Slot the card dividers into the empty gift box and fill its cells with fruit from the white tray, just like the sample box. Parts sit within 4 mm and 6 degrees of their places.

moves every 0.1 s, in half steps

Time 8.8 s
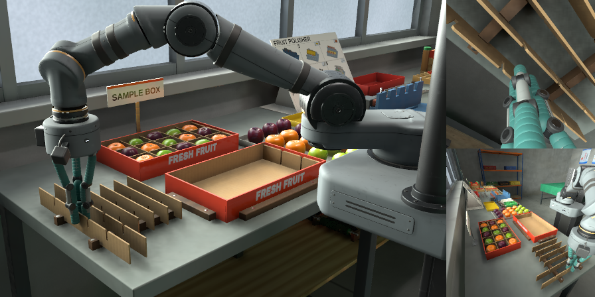C519 R430613480500600500572500569008e487521480

R502448502
R511430509500508500500
R524426518500516500500
R543444535498526500500
R558470549498534498500
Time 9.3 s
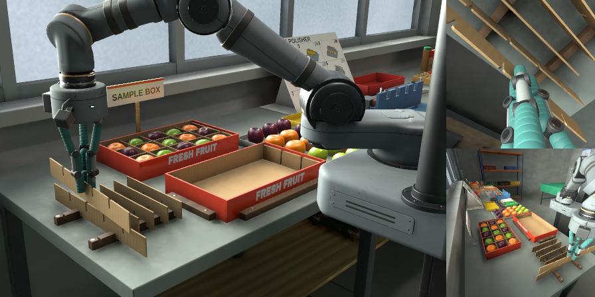C519 R435597484499600500579501561008e494511482

R567488559500538498500
R569498557500538498500e550452518
R569500555500538498500
R568500553500538498500
R569500557500538498500
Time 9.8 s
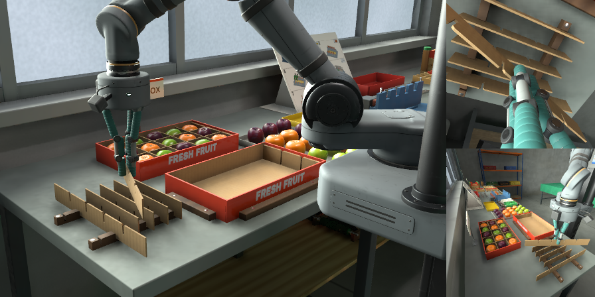C519 R454595499499600499596501529008e507498488

R569500559500538498500
R569500557500538498500
R569500555500538498500
R569500557500538498500
R569500557500538498500
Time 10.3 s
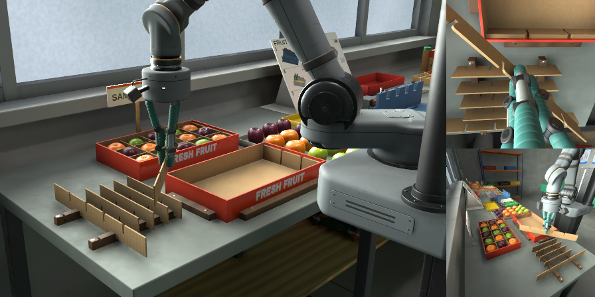C519 R473595515499600498600501493008e520491495

R569500557500538498500
R567500557500538498500
R567500557500538498500
R569500557500538498500
R567500557500538498500
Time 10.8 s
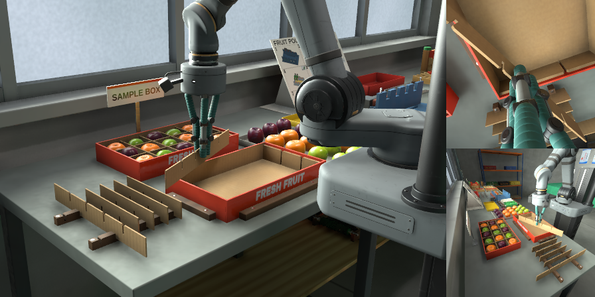C519 R491595530498600498591501458008e530487501

R567500557500538498500
R567502555500536498500
R562504551500534500500
R552510542500528500500
R537514531500520498500
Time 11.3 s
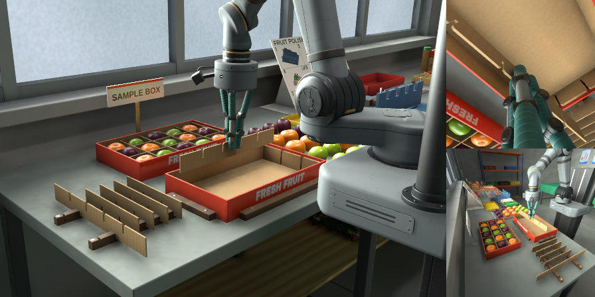C519 R509596544497600498572501431008e538486508

R519510516
R506504504
hold
hold
hold
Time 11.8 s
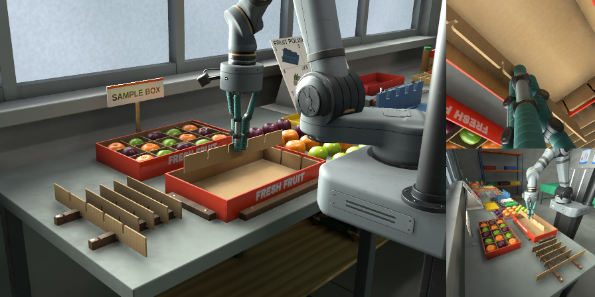C519 R511597546498600498570500428008e538486509

hold
hold
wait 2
R502506500500502502500
R504514502
R504516502
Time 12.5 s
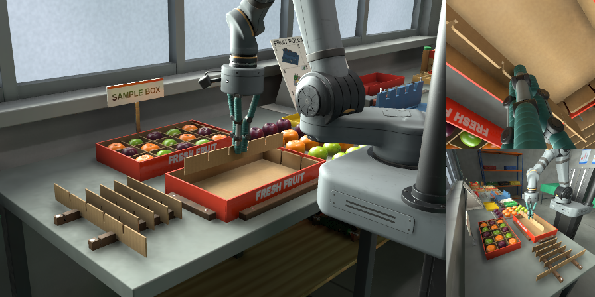C519 R512599546497600498569500428008e538486510

R502514502
R502512502
R504508502
R502510502502500500500
R500512500504500498500
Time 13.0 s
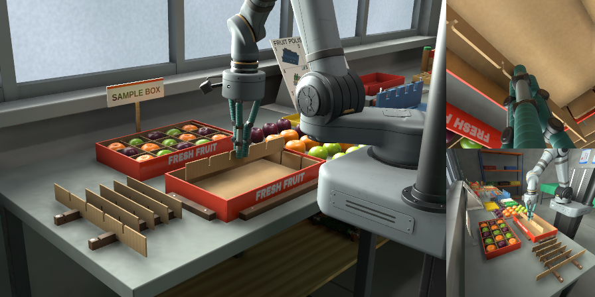C519 R512603546497600499569501428008e537487512

R498516500
R498518500502500498500
R500524500502500498500
R500528500
R500530498
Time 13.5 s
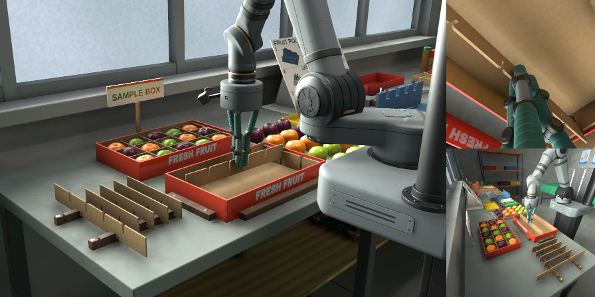C519 R512609546499600500569501428008e534489514

R500526500
R502520500
R500514500
R500508500
R500506500
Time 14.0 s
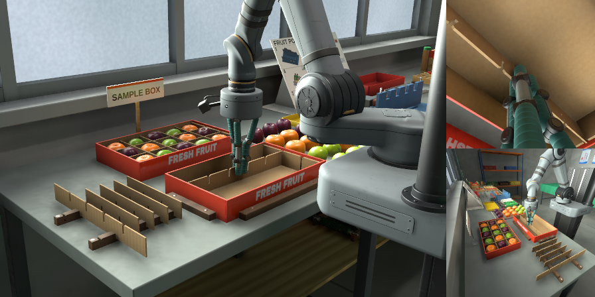C519 R512613546499600500569501428008e532491517

hold
hold
hold
R500500500498500500514
hold
R500500500500500500500
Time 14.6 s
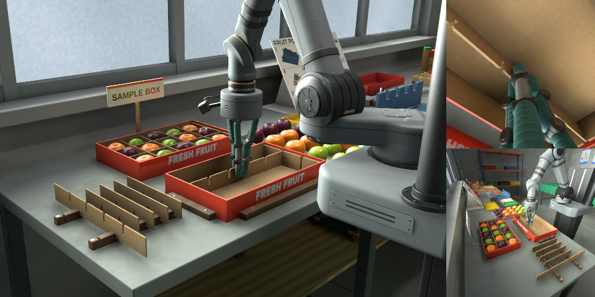C519 R512614546499600500569500428016e531491518

hold
R500500500
hold
R500488500
R500462500
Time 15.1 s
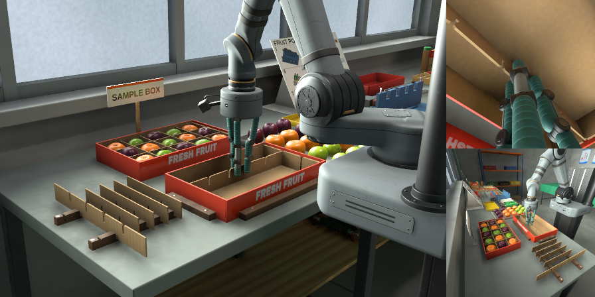C519 R512612546499600500569500428022e532491517

R491444493500494500500
R478438482500484500500
R461450469500474500506
R446472458500466500500
R440490451498462498500
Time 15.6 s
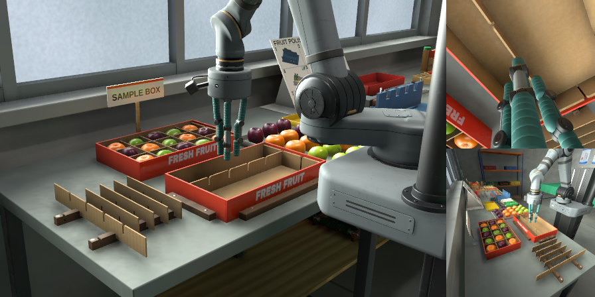C519 R503599539499600501583501444028e534487506

R438498449498462498500
R438500449500462500500
R438500447500462502500
R438500449500462502500
R438500451498462502500
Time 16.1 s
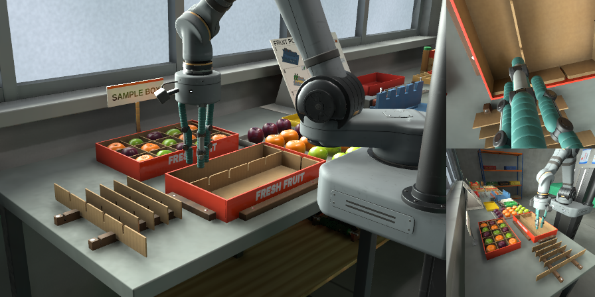C519 R487599526500600500596500473028e526489500

R440500451498464500500
R440500451500464500500
R438500451500462502500
R438500449498462502500
R438500451498462502500
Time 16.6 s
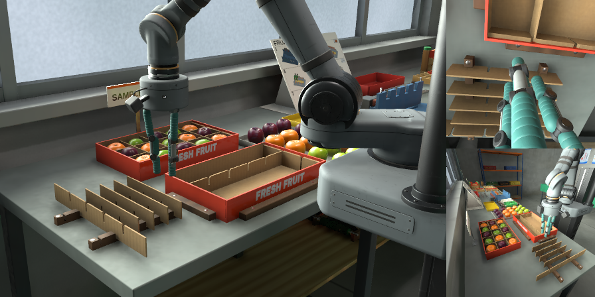C519 R469599511500600500599500512028e516493495

R438500451500464500500
R438500451500464500500
R438500449498462502500
R438500449498462502500
R438500449500462502500
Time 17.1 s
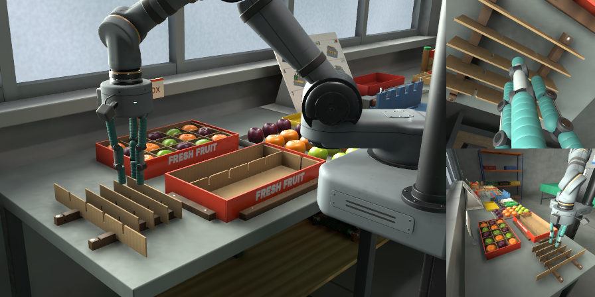C519 R453599499501600500590499543028e505499489

R438502449500464502500
R438504451500464502500
R444510458498468500500
R457516467498478500500
R472516480500488502500
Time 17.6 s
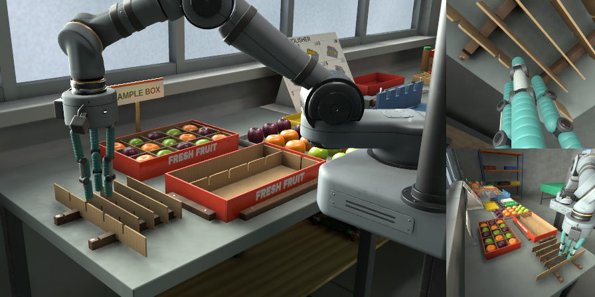C519 R438602487501600500573499568028e494510484

R487508489
hold
hold
hold
hold
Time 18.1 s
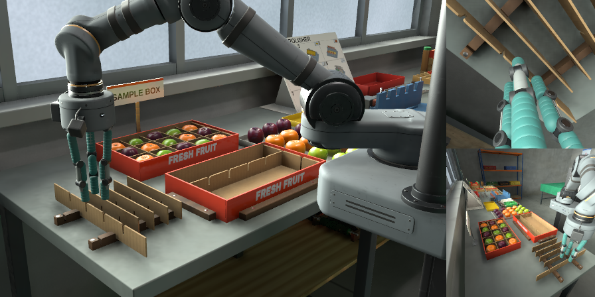C519 R437602486500600500572500569028e493511483

R500524502
R500548502
R500552500
R500540500
R502520500
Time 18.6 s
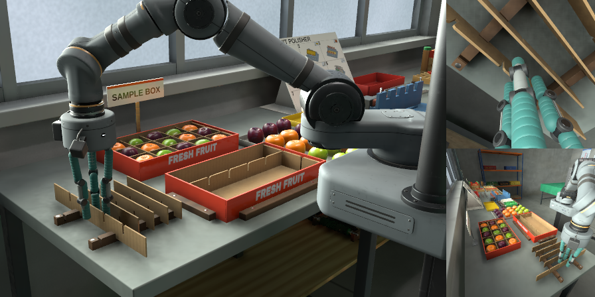C519 R437613486500600500573499569028e491515483

hold
R500500500
R498500500500500500480
hold
hold
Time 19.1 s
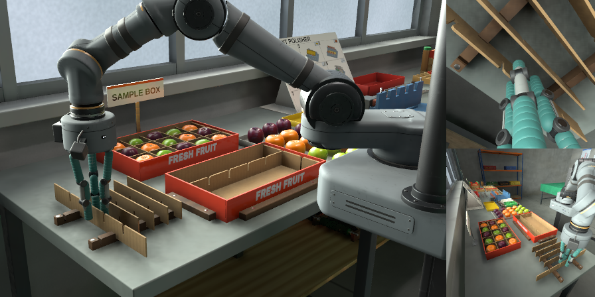C519 R437613486500600500573500569017e490515483

hold
hold
hold
R500496500
R500474500500500500497
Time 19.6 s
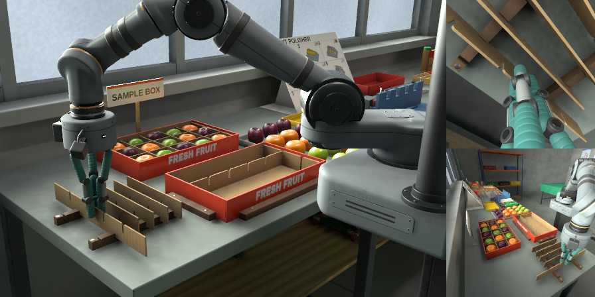C519 R437612486500600500573500569008e490515483

R502450502
R513432507498506500500
R525426512498516500500
R544444525500526500500
R561468533500534498500
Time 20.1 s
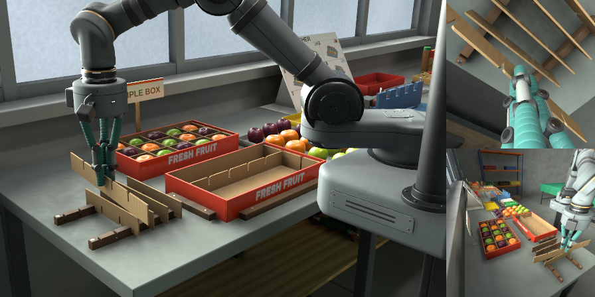C519 R444596490499600500582501558008e499505485

R571488538500538498500e551456510
R571496540500538498500e551460508
R573500540500538498500
R573500540500538498500
R574500542500538498500
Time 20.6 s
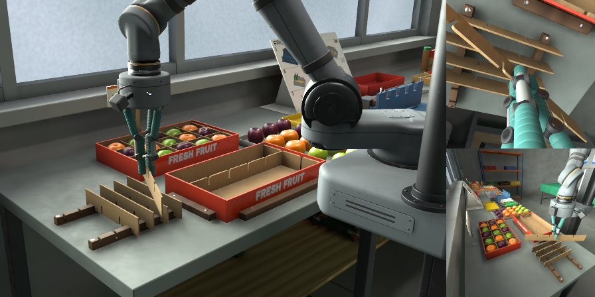C519 R462595500499600499596501529008e513493488

R573500540500538498500
R573500540500538498500
R573500540500538498500
R573500540500538498500
R571500540500538498500
